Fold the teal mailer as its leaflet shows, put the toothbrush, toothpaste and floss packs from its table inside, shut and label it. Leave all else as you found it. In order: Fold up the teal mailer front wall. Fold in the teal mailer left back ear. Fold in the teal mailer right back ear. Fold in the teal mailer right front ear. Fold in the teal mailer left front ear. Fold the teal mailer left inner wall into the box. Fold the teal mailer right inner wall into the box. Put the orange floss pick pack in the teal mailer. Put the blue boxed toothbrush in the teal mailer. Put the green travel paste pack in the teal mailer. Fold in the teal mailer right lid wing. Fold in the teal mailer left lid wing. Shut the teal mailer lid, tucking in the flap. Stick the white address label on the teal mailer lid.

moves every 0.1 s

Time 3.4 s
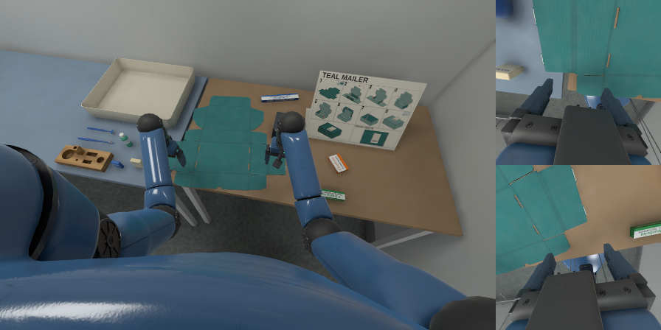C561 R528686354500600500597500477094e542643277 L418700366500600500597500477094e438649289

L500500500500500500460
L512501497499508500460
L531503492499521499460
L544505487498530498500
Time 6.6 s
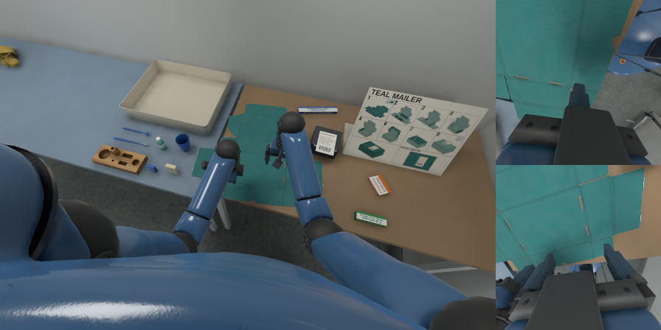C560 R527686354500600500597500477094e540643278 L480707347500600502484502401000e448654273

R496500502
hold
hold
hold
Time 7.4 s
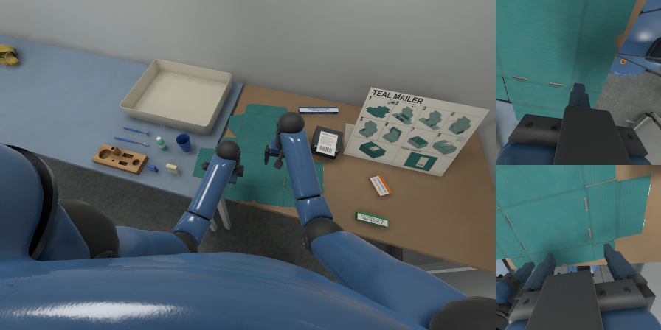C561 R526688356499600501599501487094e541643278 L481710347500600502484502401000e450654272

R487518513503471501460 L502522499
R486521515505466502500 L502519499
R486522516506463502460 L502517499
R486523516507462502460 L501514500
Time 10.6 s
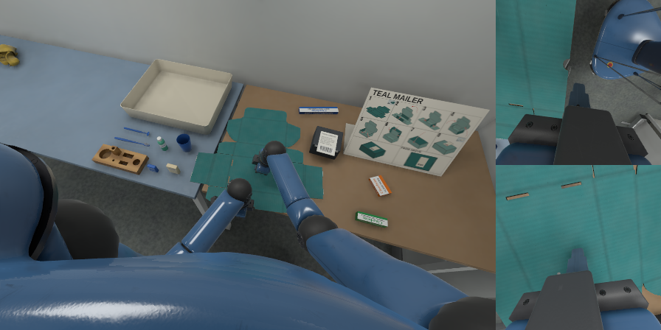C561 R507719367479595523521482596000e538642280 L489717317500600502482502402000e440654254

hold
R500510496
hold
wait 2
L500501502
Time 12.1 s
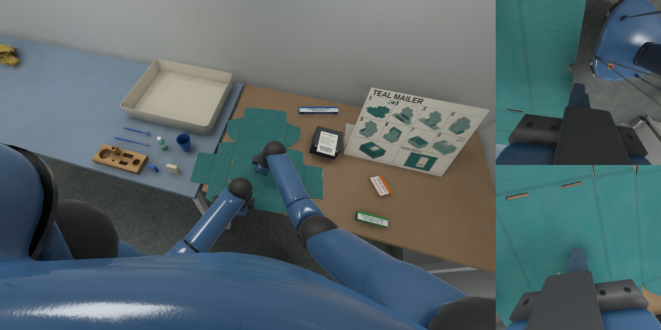C561 R507719367479595522521482596000e538642279 L490720320500600502484502401000e442655256

L501500508
L501498506
L501495506502499499500
L501491506503499499500
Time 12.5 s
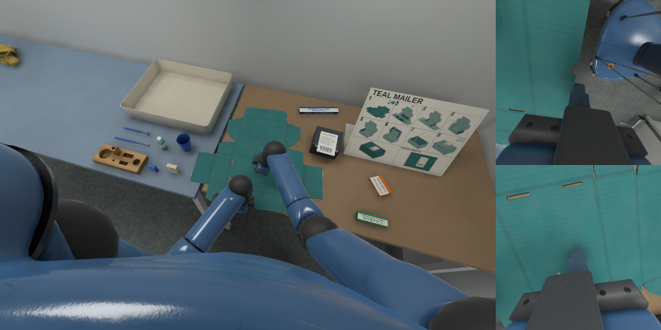C561 R507718367479595523522482596000e538642280 L490720321500600501484501401000e443655257

L502488507504500499500
L502487508505500499500
L502488508505500499500
L503489507504500499500
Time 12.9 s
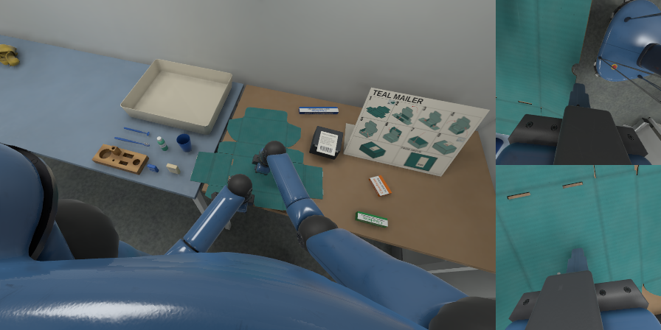C561 R507719367479595523522482596000e538642280 L490715323501600506484506401000e442655256

L501489500
L500491492
L500510491499500500500
L500529495497500500500
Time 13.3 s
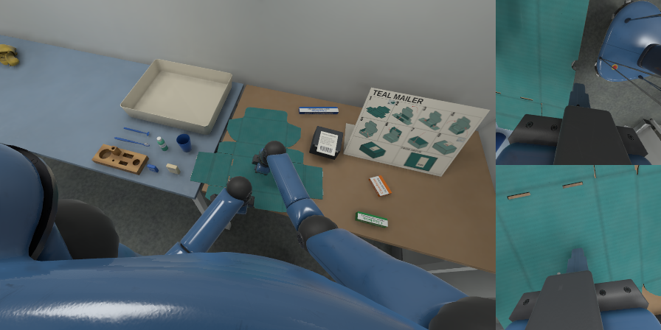C561 R507719367479595523522482596000e538642279 L490712320501600508484508402000e440654253

L500524503497500500500
L501508510500500500500
L502494510505500499500
L501486509509500499500
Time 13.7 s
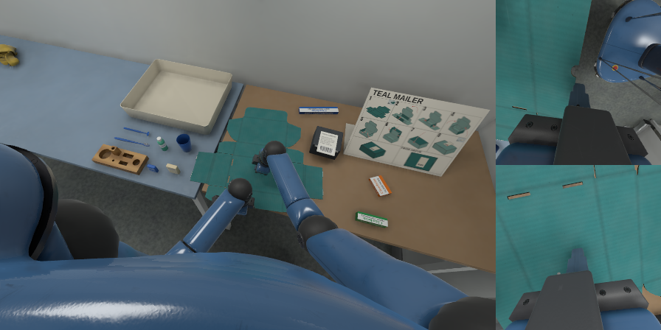C561 R507719367479595523522482596000e538642279 L490719322501600508484508402000e441654254

L502482511512500498500
L502482513514500498500
L503482517513500498500
L504482520510499498500
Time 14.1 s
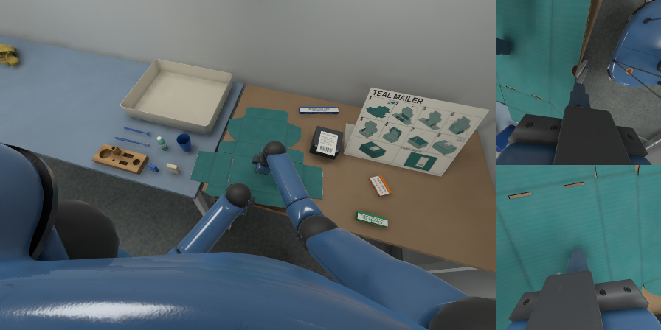C560 R507718368479595523522481596000e539642280 L491712326503597525484525405000e437654251

L505483523506499497500
L505486527502500495500
L506493529498500493500
L505499527494500491500
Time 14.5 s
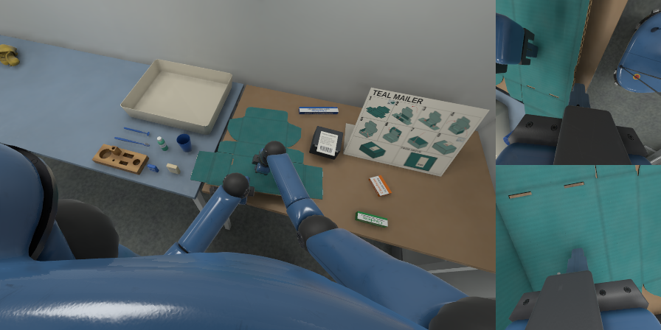C560 R507719368479595523521481596000e538642280 L492706333509596528485529406000e441654254

L504501526492500490500
L503503526492500490500
L503506525493501489500
L502509523494501489500
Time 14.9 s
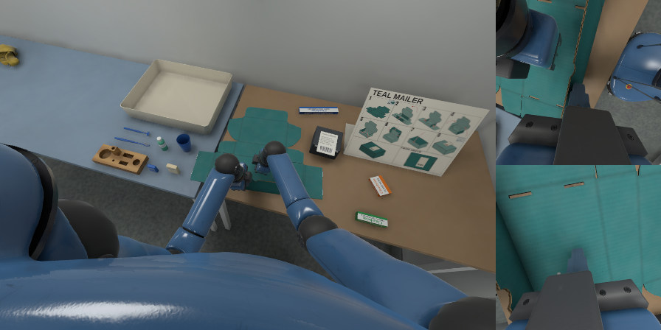C561 R507719367479595523521482596000e538642280 L494706343524596517488520403000e446655263

L502512521496500491500
L501515518498500494500
L501516514499500497500
L500514510
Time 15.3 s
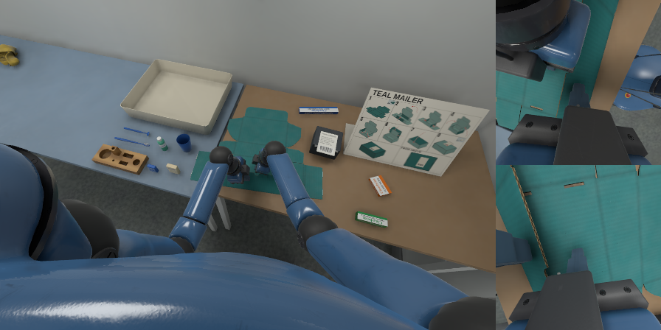C561 R507719367479595523522482596000e538642280 L495711351536593511489515402000e448654270

L499502502500500501500
L498488494501500504500
L497472486502499509500
L494464484502497513500
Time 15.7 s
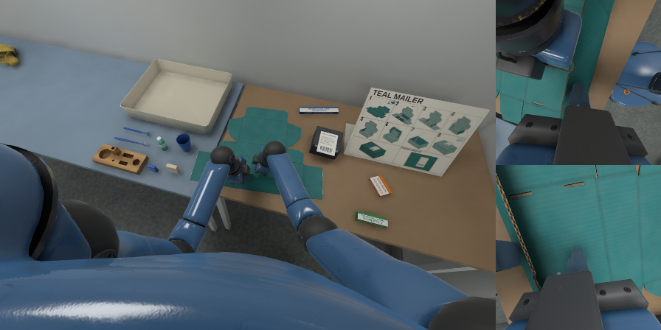C561 R507718367479595523521482596000e538642279 L495705347530595512489516402000e448654266

L484480507497484509500
L474503535493469502500
L468514549492462499500
L467515551493461499500
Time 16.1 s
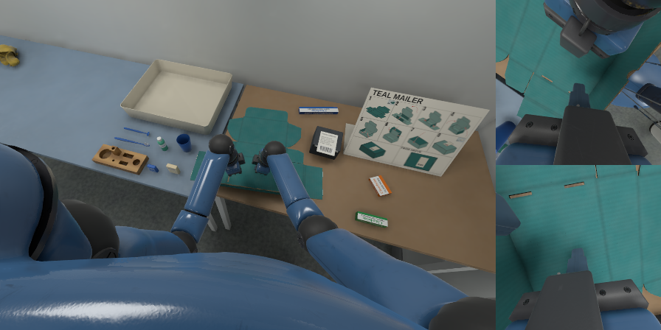C561 R507719367479595523522482596000e538642279 L485703358518597513526508404000e450653275

L467514550494460499500
L467514549495460498500
L467515549497460498500
L468516548498461499500
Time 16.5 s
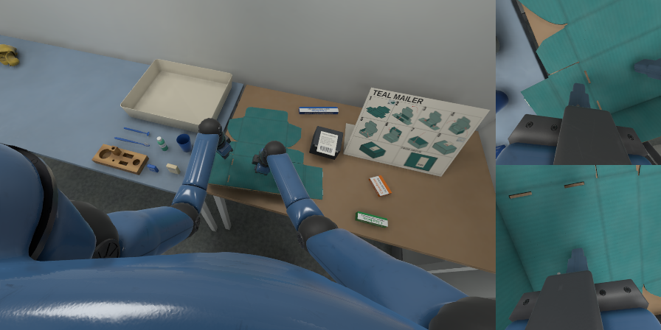C561 R507719367479595523521482596000e538642279 L471709380512598515577500436000e450648293

L471516542500464499500
L475515535501470499500
L481514526502478499500
L488511518502485500500
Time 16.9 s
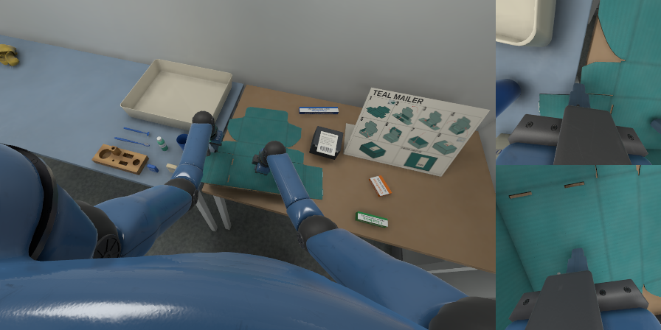C561 R507719367479595522521482596000e538642279 L460716396507598519597498477000e449641307

L494507509501492500500
hold
hold
hold
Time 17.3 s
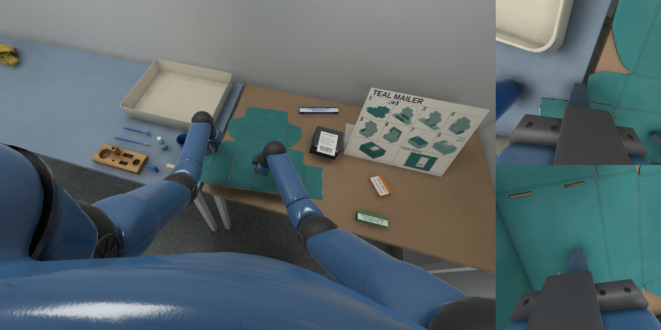C561 R507719367479595523522482596000e538642279 L458717398505598520599498484000e449640309

hold
hold
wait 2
L502507504
L503511507500501500500
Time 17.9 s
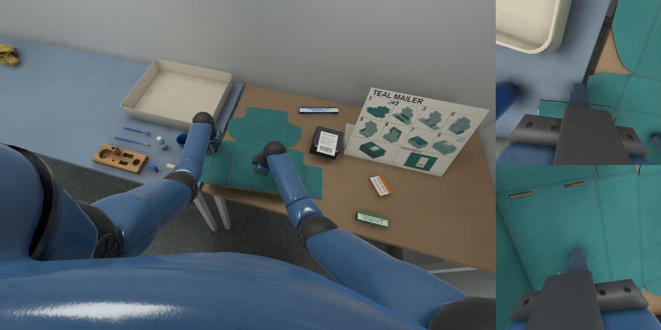C561 R507719367479595523522482596000e538642279 L459719398505598520599498484000e449639310

L503509505
L502508503
L506508501
L510508500
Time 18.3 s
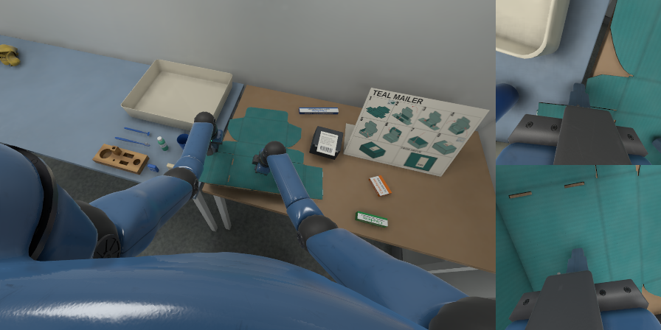C560 R507719368479595523522481596000e539642280 L460720400504598521599499483000e450638313

L510507500
L509506500
L507502500
L507497500499501497500
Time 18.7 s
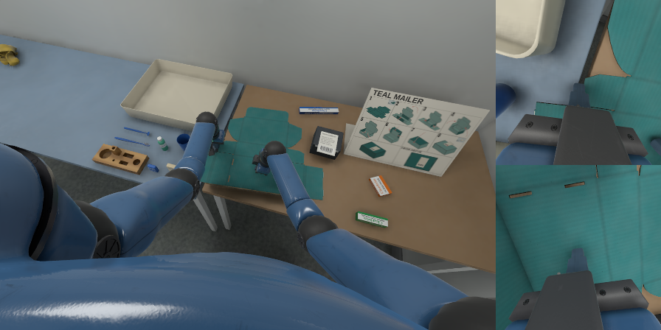C561 R508718367480595522521482596000e539642279 L461719399504598520598499482000e451638312

L507491500499501495500
L508487499499501494500
L509485499499501494500
L511485498499501494500
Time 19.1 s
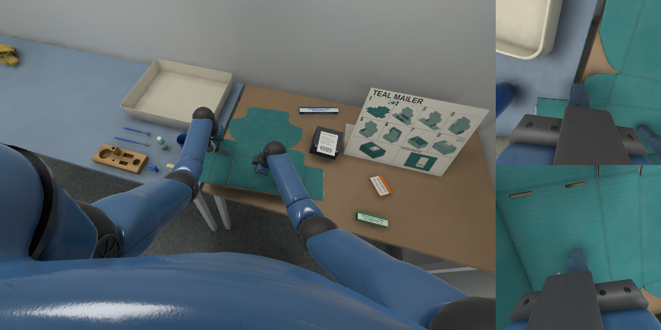C561 R508719367480595522522482596000e539642279 L463714399510598520598493481000e450639311

L514486498499501494500
L516487498498501495500
L518488497498501495500
L520490497499501494500
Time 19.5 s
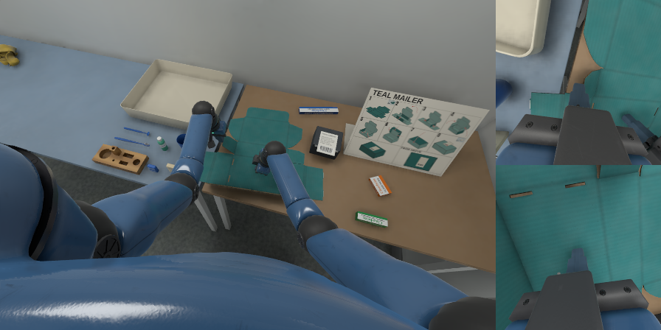C560 R508719367480595522522482596000e539642280 L468705398518597518597486480000e450640310

L524496497
L528502497
L528505497
L527506496
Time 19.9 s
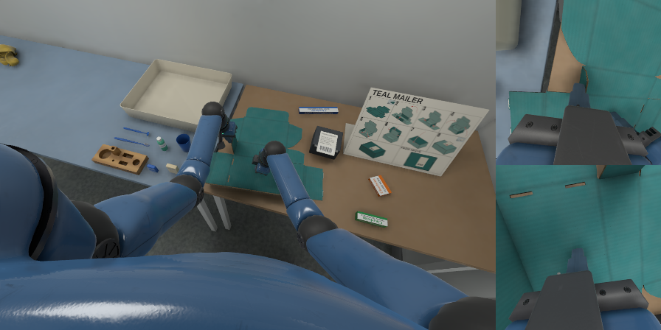C561 R507719367479595522522482596000e538642279 L480705396520596518597484480000e453641308

L527509496
L526512496
L523516498
L520520498
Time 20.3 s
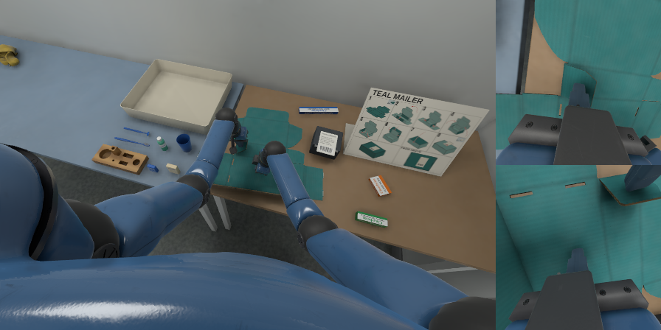C561 R507719367479595522522482596000e538642279 L490711394520596518597484480000e458640308

L514523499
L508520500
L498497502500500502500
L491472504499500504512
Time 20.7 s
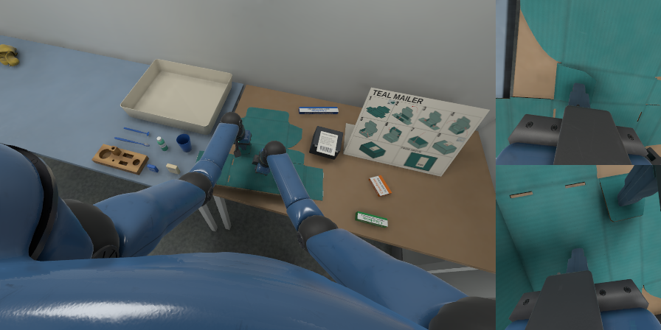C561 R507719367479595522522483596000e538642279 L492713394518597518597486480000e459639309

L492458507491499507500
L495455510485499510530
L483469513491499511500
L470489512501499509500
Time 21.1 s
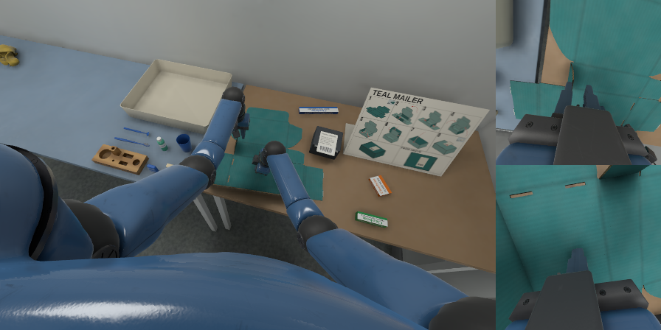C561 R507719366479595522522483596000e538642279 L486698397504600506598497483030e462632318

L474501508
L486504505501500501500
L495504503
hold
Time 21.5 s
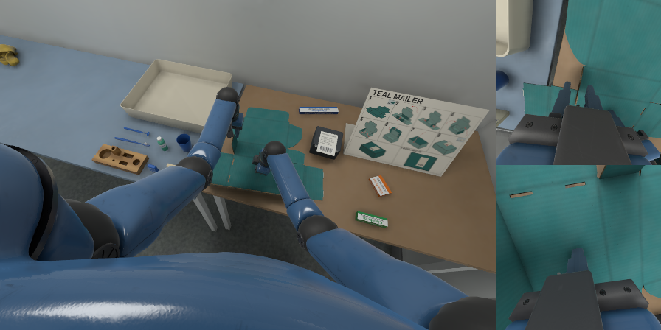C561 R507719367480595522522482596000e539642279 L481699399502600509598500483030e460633318

hold
hold
L501508502
L502515502500501500490
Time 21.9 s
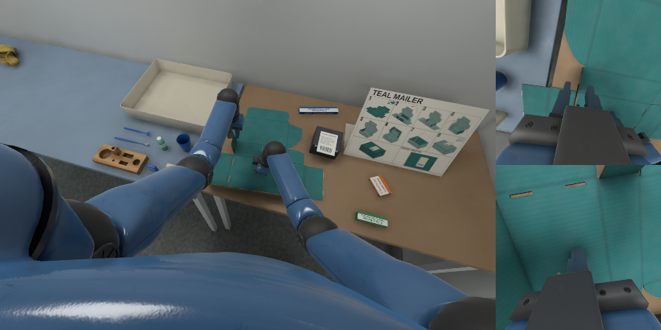C561 R507719367480595522522482596000e538642280 L481701399502600509598500482030e460632318

L502516502
L501513502500501500470
L502508501
L503503501
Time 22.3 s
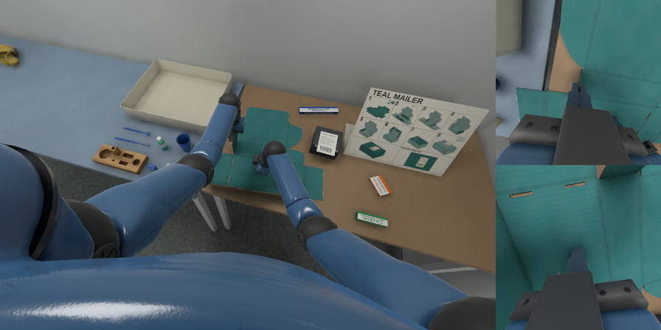C561 R507719367479595522522482596000e538642279 L482705399502600509598500481002e460631319

L503502501
L503502501
L502500498502500500500
L500497494505500499500
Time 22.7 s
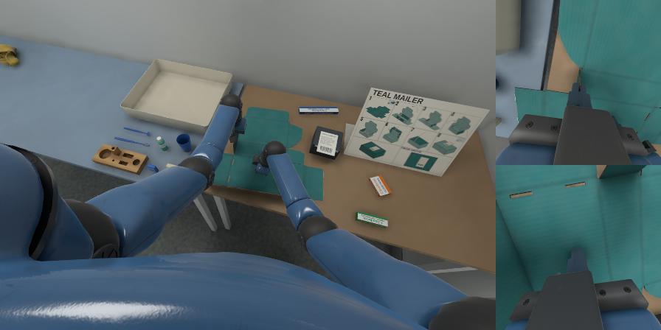C561 R507719366480595522522483596000e538642279 L483704398502599512598500481002e461632317

L498495488507500498500
L497493483508500498500
L497494478509500498500
L496496476510500498500
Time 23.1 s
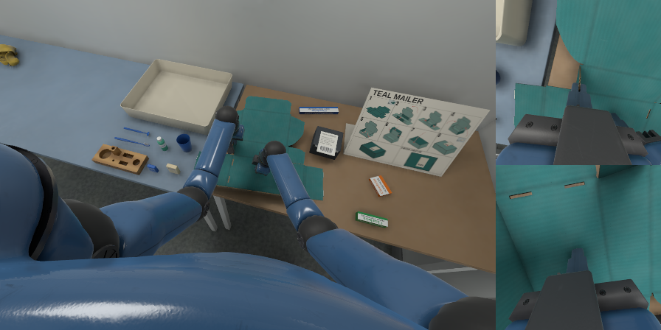C561 R507719366480595521521483596000e538642279 L482701393505596526598500482003e457644301

L496499474510500498500
L497503473510501498500
L497508473509501498500
L497512474509501498500
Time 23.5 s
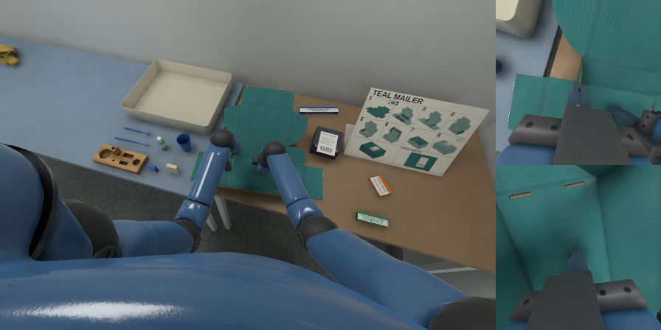C561 R507719366479595522521483596000e538642279 L480701381508588547598500483003e452652281

L497516476509501498500
L497518479509501498500
L498519482508502498500
L498520486506502499500
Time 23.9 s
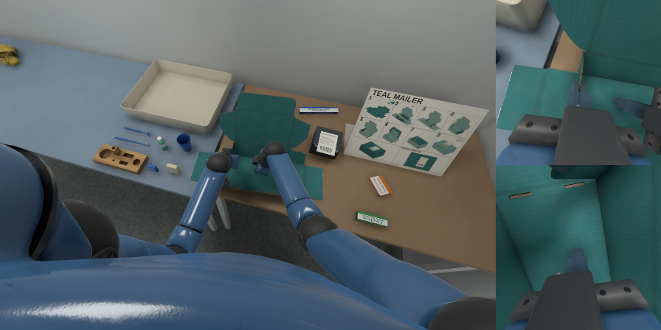C560 R507719367479595522521482596000e538642280 L479705374511578562598500482003e446655264

L499519491503501500500
L500518495500501500500
L500519498
R500509499 L501520501
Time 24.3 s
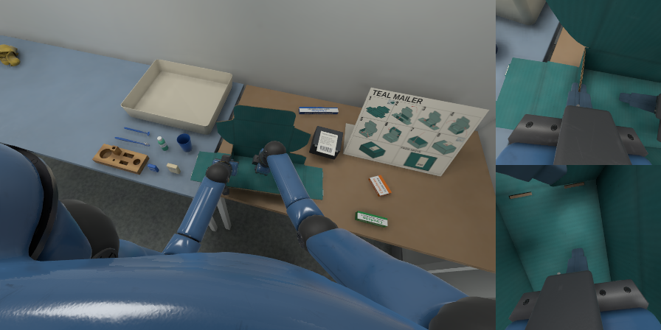C560 R507719368479595523522482596000e539642281 L478710371512575565598500482003e445655260

R501503503 L501516503
R502496506498501500500 L502511505498501500500
R502488507 L501509504
R505483502499502502500
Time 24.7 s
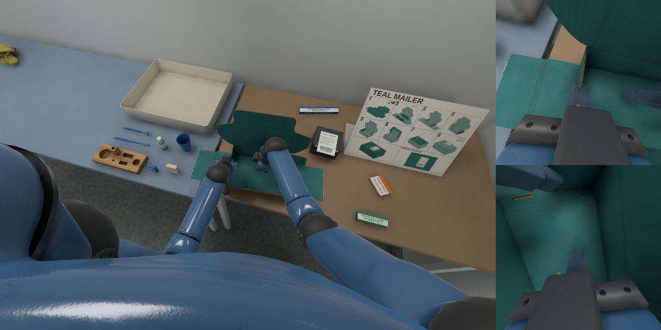C561 R508715368479596521523483596000e538642280 L478711371512575564598500481002e445655259

R521483491496508511500
R538485483492516521500
R547485484491520527500
R550483490493522528500
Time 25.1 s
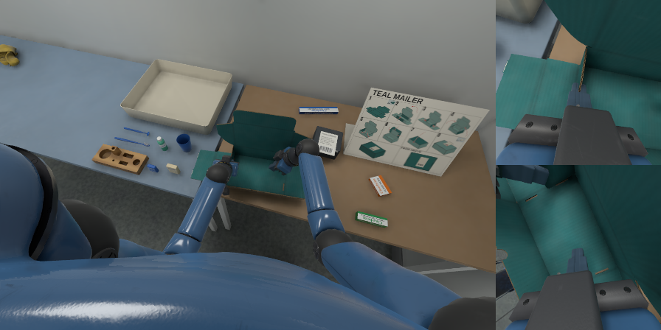C561 R524707362455587521547504588000e548647272 L478711371512575565598500481002e445655260

R552481498494524528500
R553480507494525527500
R553480518494525522500
R551482527493526516500
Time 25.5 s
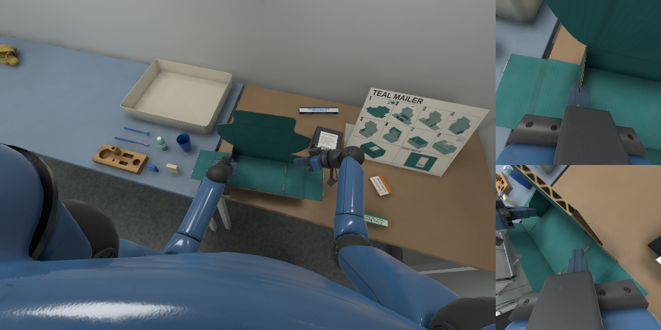C561 R548698365437568536570532563000e560648269 L478711371512575565598500482002e445655260

R546488534489528510500
R537496536485528506500
R520512531480526503500
R503528521478521503500
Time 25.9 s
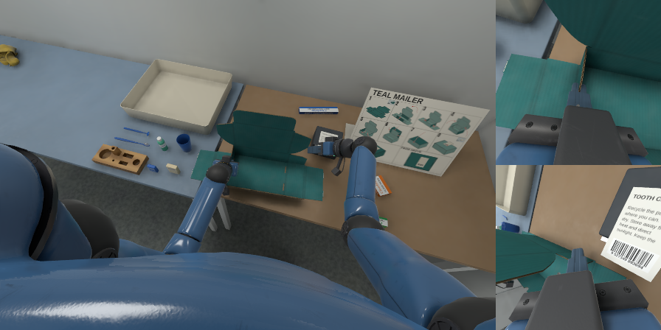C561 R561698377445571543583549526000e566642279 L478711371512575565598500482002e445655259

R495530512481515502500
R494524506487509500500
R496514502493504500500
R498505501
